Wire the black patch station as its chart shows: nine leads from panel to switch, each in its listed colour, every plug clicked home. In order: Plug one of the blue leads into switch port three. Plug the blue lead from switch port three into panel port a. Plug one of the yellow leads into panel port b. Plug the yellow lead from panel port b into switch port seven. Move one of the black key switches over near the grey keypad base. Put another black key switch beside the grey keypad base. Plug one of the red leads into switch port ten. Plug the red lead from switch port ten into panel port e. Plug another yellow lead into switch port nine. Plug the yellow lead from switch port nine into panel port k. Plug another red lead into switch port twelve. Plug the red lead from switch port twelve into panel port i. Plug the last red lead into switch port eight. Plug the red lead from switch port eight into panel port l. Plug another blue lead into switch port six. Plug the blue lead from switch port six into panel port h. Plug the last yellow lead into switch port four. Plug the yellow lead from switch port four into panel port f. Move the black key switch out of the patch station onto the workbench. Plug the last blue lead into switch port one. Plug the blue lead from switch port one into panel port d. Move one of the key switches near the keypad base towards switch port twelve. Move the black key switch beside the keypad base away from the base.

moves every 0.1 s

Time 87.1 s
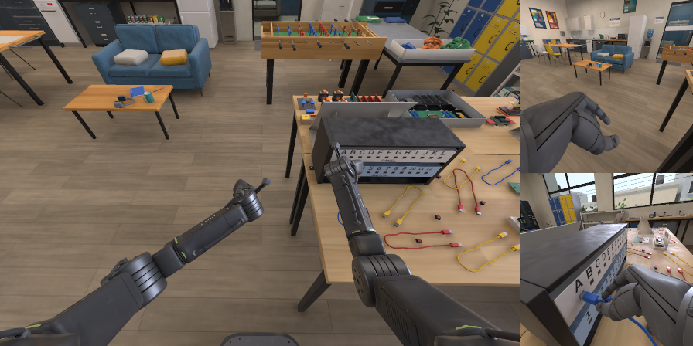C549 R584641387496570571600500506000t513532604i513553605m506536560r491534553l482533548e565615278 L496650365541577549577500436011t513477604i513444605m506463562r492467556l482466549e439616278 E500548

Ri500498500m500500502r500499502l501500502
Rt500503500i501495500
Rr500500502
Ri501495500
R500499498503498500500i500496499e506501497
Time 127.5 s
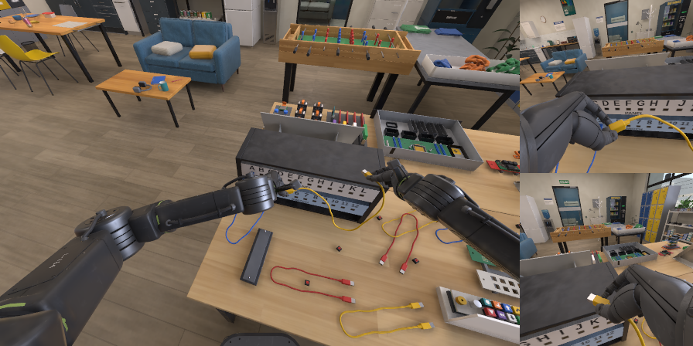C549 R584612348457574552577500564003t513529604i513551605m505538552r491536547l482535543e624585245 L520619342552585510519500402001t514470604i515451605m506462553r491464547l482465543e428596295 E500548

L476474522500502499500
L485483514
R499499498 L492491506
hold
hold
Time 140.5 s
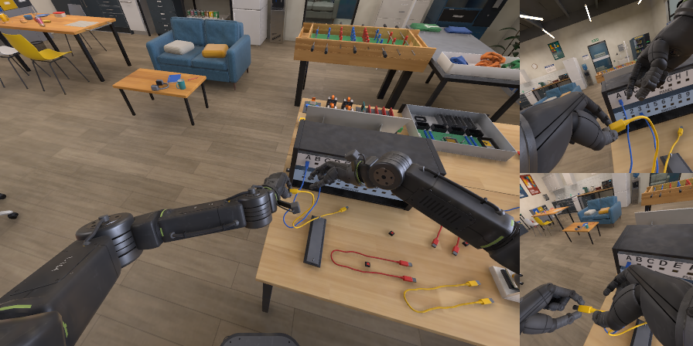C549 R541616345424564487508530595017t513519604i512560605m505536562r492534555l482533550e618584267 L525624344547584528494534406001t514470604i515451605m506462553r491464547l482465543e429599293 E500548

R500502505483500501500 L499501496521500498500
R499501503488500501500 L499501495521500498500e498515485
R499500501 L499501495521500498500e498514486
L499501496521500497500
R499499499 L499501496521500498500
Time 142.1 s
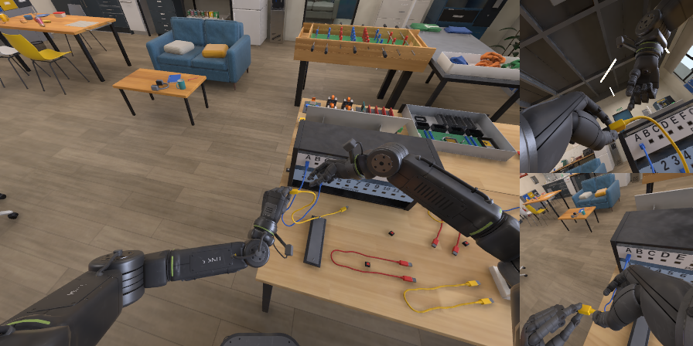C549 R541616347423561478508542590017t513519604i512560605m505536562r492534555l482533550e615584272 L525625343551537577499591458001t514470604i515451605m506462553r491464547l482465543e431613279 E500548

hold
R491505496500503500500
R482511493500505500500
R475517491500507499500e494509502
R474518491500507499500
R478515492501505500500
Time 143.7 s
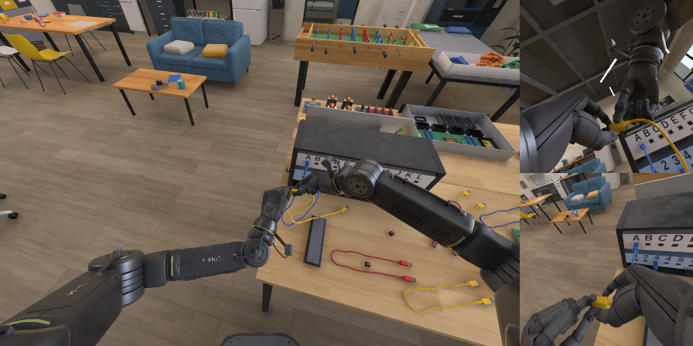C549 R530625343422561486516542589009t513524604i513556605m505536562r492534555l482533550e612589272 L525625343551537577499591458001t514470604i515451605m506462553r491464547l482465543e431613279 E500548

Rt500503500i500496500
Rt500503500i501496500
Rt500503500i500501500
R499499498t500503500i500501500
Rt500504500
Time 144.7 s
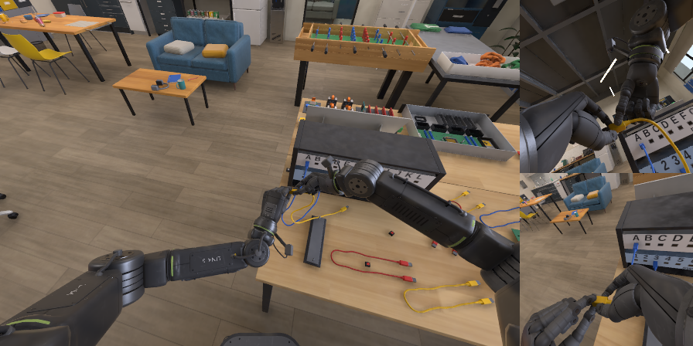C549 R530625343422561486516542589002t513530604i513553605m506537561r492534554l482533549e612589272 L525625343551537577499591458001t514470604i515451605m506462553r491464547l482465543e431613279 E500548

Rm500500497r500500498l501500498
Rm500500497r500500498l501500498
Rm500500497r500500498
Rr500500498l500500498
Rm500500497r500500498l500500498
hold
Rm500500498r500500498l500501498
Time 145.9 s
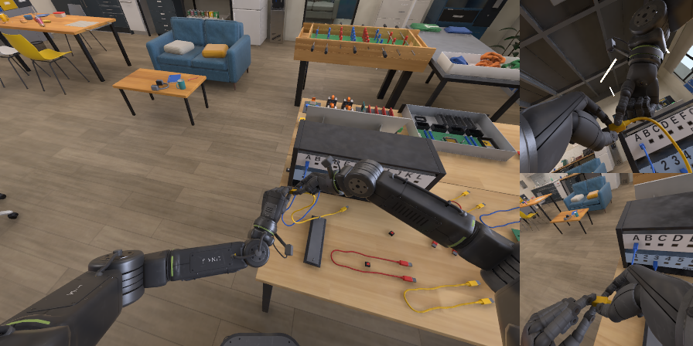C549 R530625343422561486516542589002t513531604i513552605m506537553r492535548l482534543e612589272 L525625343551537577499591458003t513472604i514450605m506462553r491464547l482465543e431613279 E500548

Lt500502500i500498500
Lt500502500i500498500
Rr500501499 Lt501504500i500495500m500500501r500501501l500501501
Lt500504500i499496500m500501505r500500503l500500502
Lr500501504l500502504
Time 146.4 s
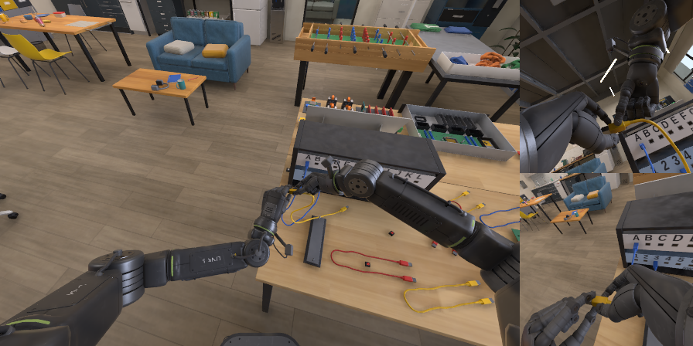C549 R530625343422561486516542589002t513530604i513552605m506538553r491536547l482535543e612589272 L525625343551537577499591458010t513476604i514445605m506463556r491464549l481465544e431613279 E500548

Lm500500505l500501503
Lm500500502r500502504
L497498496m500500502r500501504l501500501
L495496493m500500502r500501503l501500501
L492494489l501500501
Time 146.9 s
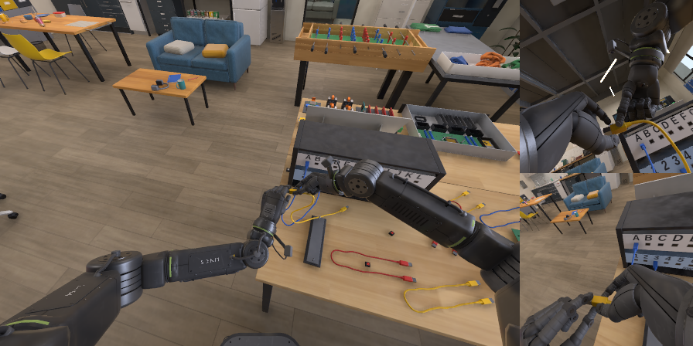C549 R530625343422561486516542589002t513530604i513552605m506538553r491536547l482535543e612589272 L524624342551537577499591458011t513477604i513444605m506463560r491466554l482467548e430613279 E500548

L490493485m500500502r500500501l500500501
L486490479l500500501
L484488476499500500500l500500501
R499499499506500499500 L487488483493500500500m499500501l500500501
R499499498512500499500 L493489494487500501500
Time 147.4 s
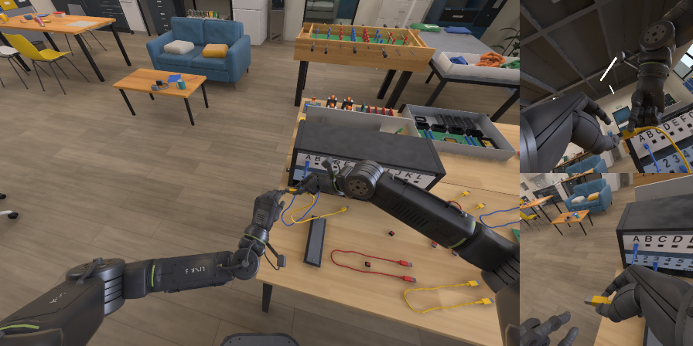C549 R530625344422562488517539591002t513530604i513552605m506538553r491536547l482535543e612589272 L519620334551541576499588453011t513477604i513444605m505463562r491466555l482467549e423613275 E500548

R499499497516500498500 L499489502482500501500e494492507
R500499497517500498500 L501490504480500502500e497490512
R500499497518501499500 L501490505480500502500
R499500497518500499500 L500492505480500502500
R498499496518500499500 L500491506480500502500
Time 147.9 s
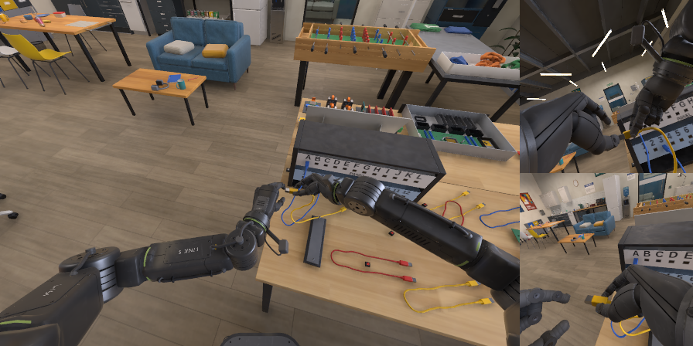C549 R530625343424564505517513598002t513530604i513552605m506538553r491536547l482535543e614592266 L519617336550563560497571429011t513477604i513444605m505463562r491466555l482467549e421609279 E500548

R498499496517500499500 L500492506479500502500
R499499497512500499500 L500493507479500502500e502483520
R499499498 L500493507479500502500e502481521
L500494508480500502500e503480521
L500494508479500501500
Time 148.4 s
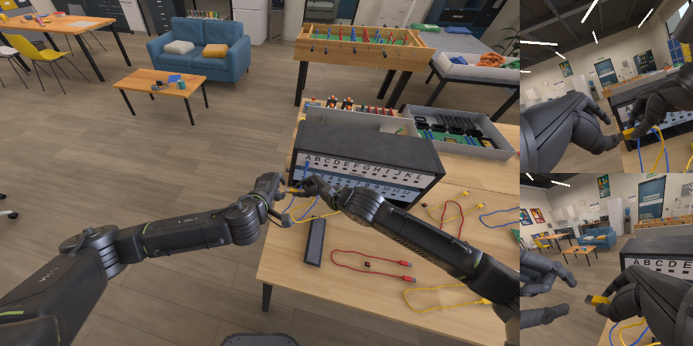C549 R530625343424564513517500598002t513530604i513552605m506538553r491536547l482535543e614595262 L519615339548579538495545411011t513477604i513444605m505463562r491466555l482467549e422602287 E500548

L500495509479500502500
L500495509479500502500
L500496508480500502500
L500496508480500502500
L500497509480500502500
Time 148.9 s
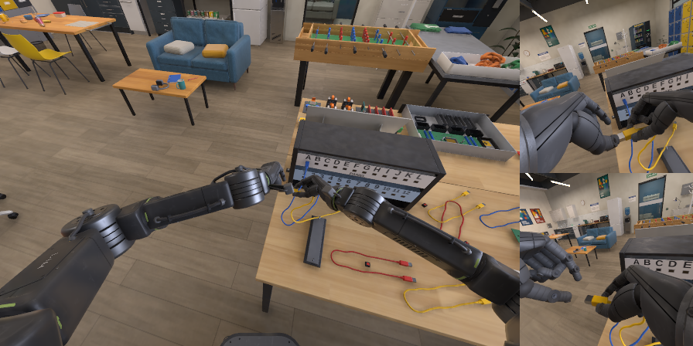C549 R530625343424564513517500598002t513530604i513552605m506538553r491536547l482535543e614595261 L520614343545589511494515401011t513477604i513444605m505463562r491466555l482467549e425595295 E500548

L500498509480500501500e509483515
L500498506486500501500
hold
hold
R499499498
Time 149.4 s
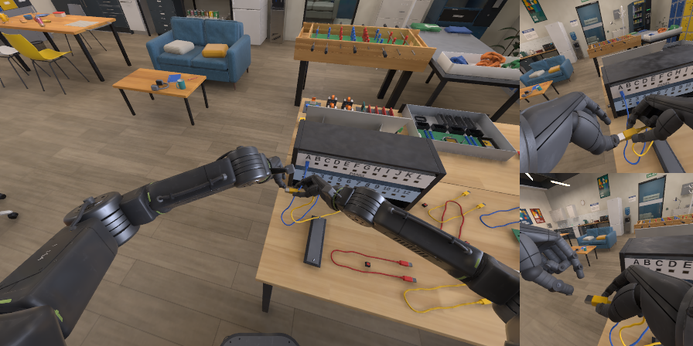C549 R530624343424564513517500598002t513530604i513552605m506538553r491536547l482535543e614595261 L520614344544590497494500400011t513477604i513444605m505463562r491466555l482467549e428590298 E500548

L499499498
R500500498
R508506494500500499500
R516513490
R525519485500500498500
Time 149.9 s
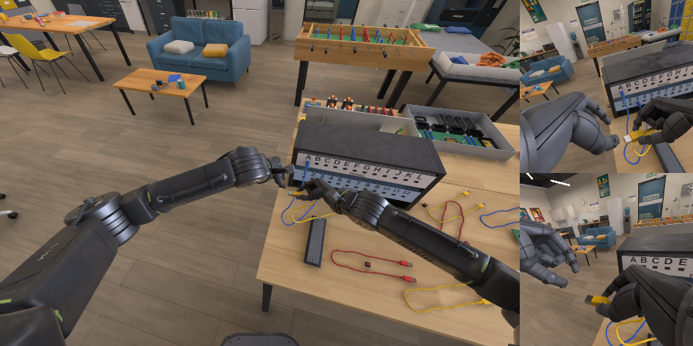C549 R534627341425565513517500598002t513530604i513552605m506538553r491536547l482535543e615594259 L520614344544590497494500400011t513477604i513444605m505463562r491466555l482467549e428590298 E500548

R530522481500500497500
R536526478500500497500
R540530475499500497500
R544534474499500496500
R547535473499500496500
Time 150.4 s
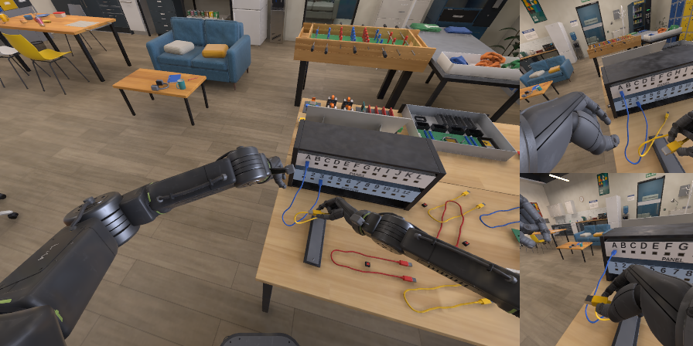C549 R551640332428568513517500598002t513530604i513552605m506538553r491536547l482535543e622588248 L520614344544590497494500400011t513477604i513444605m505463562r491466555l482467549e428590299 E500548

R547536472499500496500
R547536472499500496500
R545534472500500496500
R543532474500500496500
R538529476
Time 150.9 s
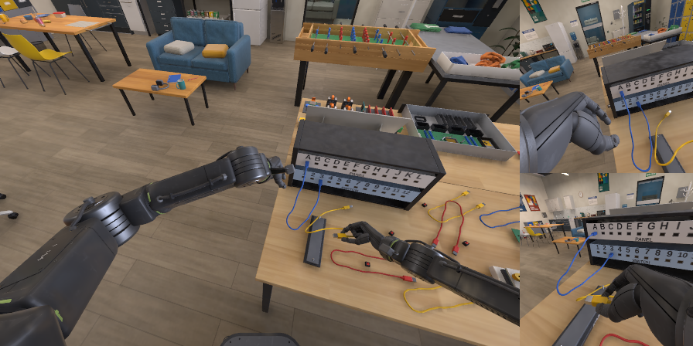C549 R572656320431572512517500598002t513530604i513552605m506538553r491536547l482535543e626582239 L520614345544590497494500400011t513477604i513444605m505463562r491466555l482467549e428590299 E500548

R534526479499500497500
R530523481499500497500
R525519484
R516512489500500498500
hold
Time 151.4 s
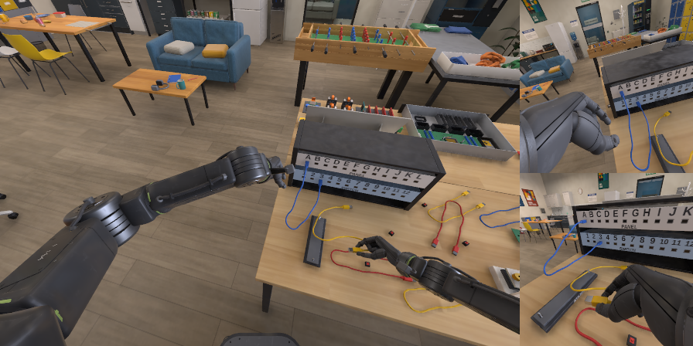C549 R583665314434574512517500599002t513530604i513552605m506538553r491536547l482535543e626581236 L520614345544590497494500400011t513477604i513444605m505463562r491466555l482467549e427590299 E500548

hold
hold
hold
hold
hold
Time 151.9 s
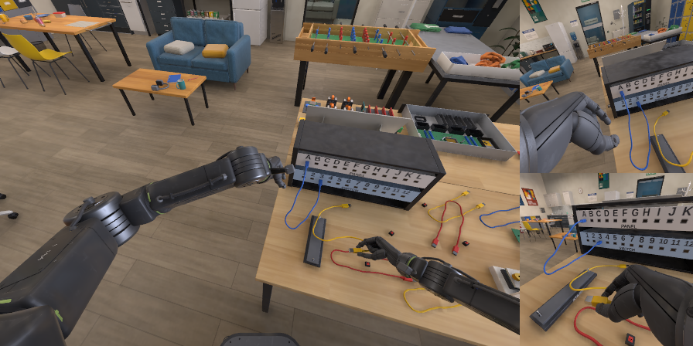C549 R583665313434574512517500599002t513530604i513552605m506538553r491536547l482535543e626581235 L520614345544590497494500400011t513477604i513444605m505463562r491466555l482467549e428590299 E500548

hold
R499498499
hold
hold
R499499499
hold
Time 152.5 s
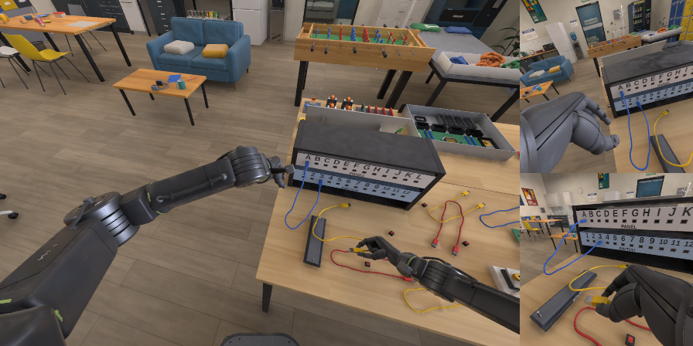C549 R583665314434574512517500599002t513530604i513552605m506538553r491536547l482535543e626581235 L520614345544590497494500400011t513477604i513444605m505463562r491466555l482467549e428590299 E500548

hold
B501506497
B502517491
B504530484
L493499499500500499500 B505541479
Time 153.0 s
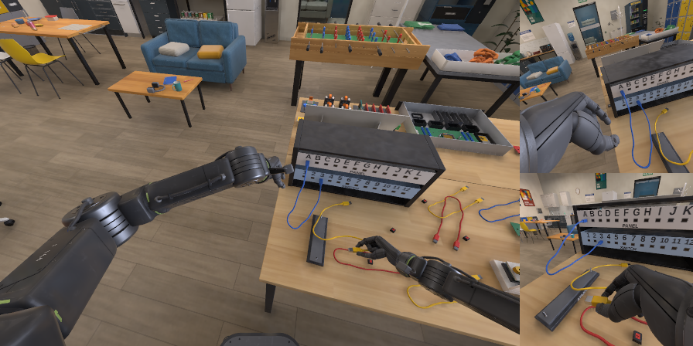C549 R582665314434574512517500599002t513530604i513552605m506538553r491536547l482535543e626581236 L518614345544590497494500400011t513477604i513444605m505463562r491466555l482467549e426590298 E500548

B507550475
B508557471
B509562468
B509564467
B509564467
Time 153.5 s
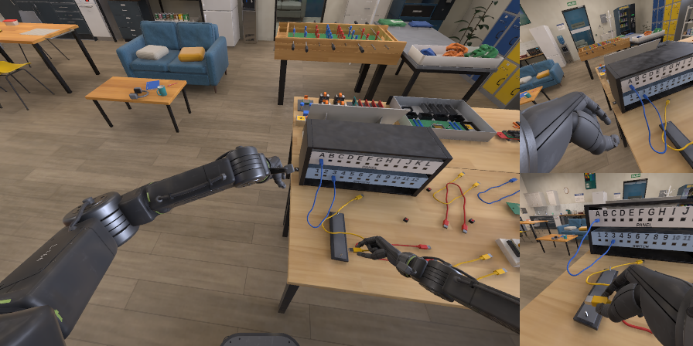C549 R583665314434574512517500599002t513530604i513552605m506538553r491536547l482535543e630581237 L519614345544590497494500400011t513477604i513444605m505463562r491466555l482467549e430590297 E500548

B508561468
B508556471
B507549475
B505540480
B503529485
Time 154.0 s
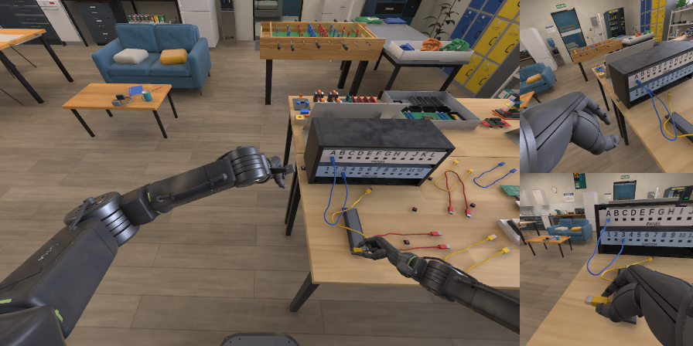C549 R584664313434575512517500599002t513530604i513552605m506538553r491536547l482535543e630581236 L520614344545589497494500400011t513477604i513444605m505463562r491466555l482467549e430590298 E500548

B502516492
hold
hold
hold
hold
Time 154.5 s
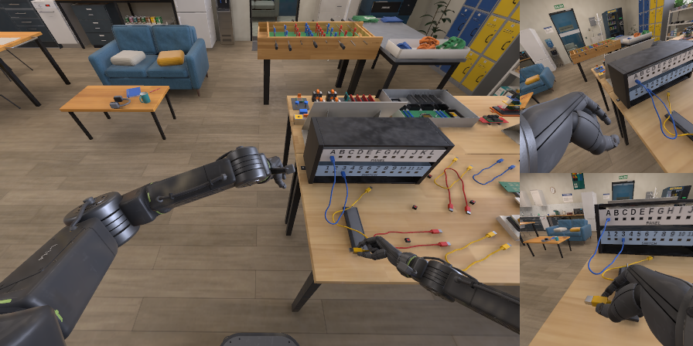C549 R583665314434574512517500599002t513530604i513552605m506538553r491536547l482535543e625581235 L519614344544590497494500400011t513477604i513444605m505463562r491466555l482467549e426590299 E500548

hold
hold
hold
hold
hold
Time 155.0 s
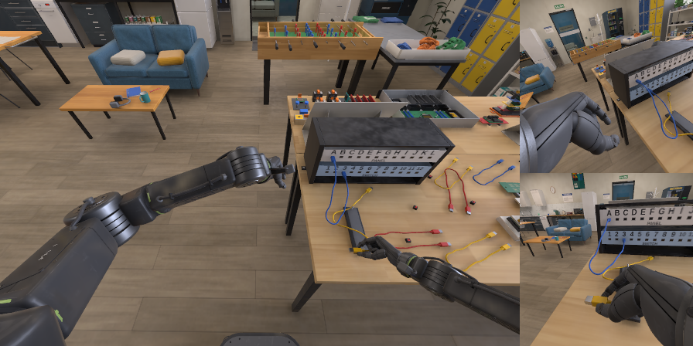C549 R584665314434574512517500599002t513530604i513552605m506538553r491536547l482535543e627581235 L520614344544590497494500400011t513477604i513444605m505463562r491466555l482467549e428590299 E500548

R508497503500503500500
R516494508500506501500
R527491514500511501500
R535489520500515501500
R540485528501521502500
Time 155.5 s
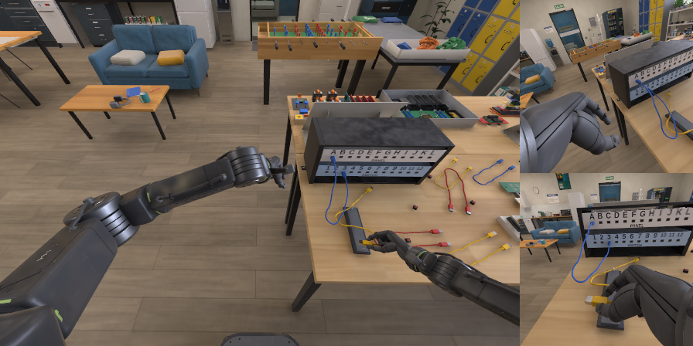C549 R594662320435573521531500595002t513530604i513552605m506538553r491536547l482535543e627580235 L520614345544590497494500400011t513477604i513444605m505463562r491466555l482467549e428590299 E500548

R540482537501526502500
R531479543502530502500
R521477547502533502500
R510475548502535502500e461565491
R504474548502536502500
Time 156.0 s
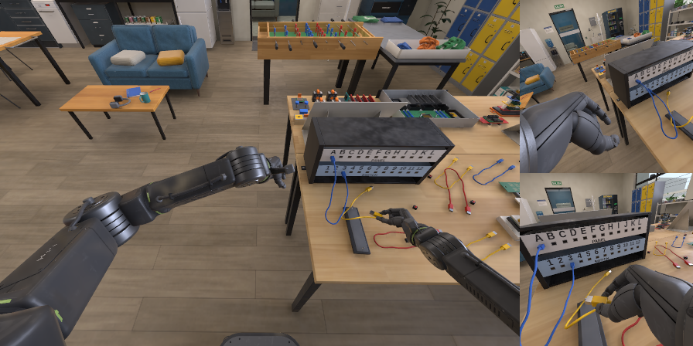C549 R605652340449570549570501572002t513530604i513552605m506538553r491536547l482535543e620594231 L519614345544590497494500400011t513477604i513444605m505463562r491466555l482467549e427590299 E500548

R499474549503536502500
R494475550504536502500
R485475550504536501500e425553551
R476475550503536501500e423539562
R463476547503533500500e422525565
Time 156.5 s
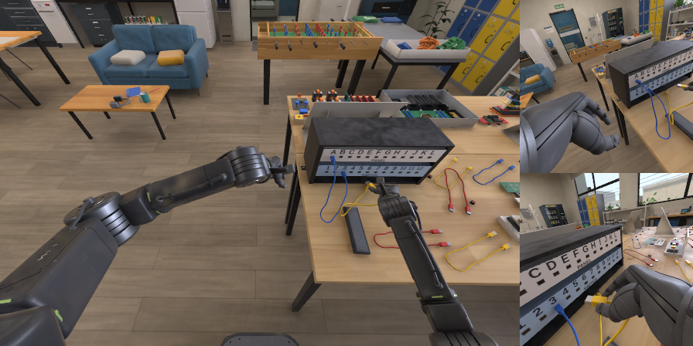C549 R602642363479567571596501527002t513530604i513552605m506538553r491536547l482535543e592619246 L520614344544590497494500400011t513477604i513444605m505463562r491466555l482467549e428590299 E500548

R452478544503530500500e426511565
R448483539503524500500e442498559
R452488536503519499500e456489553
R466497533502512499500
R480505530501507499500
